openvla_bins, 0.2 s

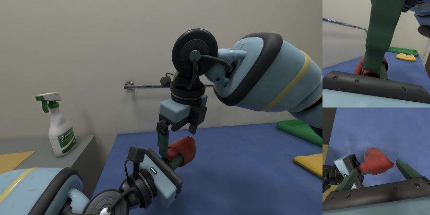R 49 85 307, -3 86 50, 74 -32 60, 110. L 61 123 323, 74 -32 60, 68 38 -63, 5. Base. Head -8 18. Camera 375, 0 -95 -31

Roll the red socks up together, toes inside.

128 130 129 128 128 128 255 128 128 128 128 128 128 15 128 128 128 128 128
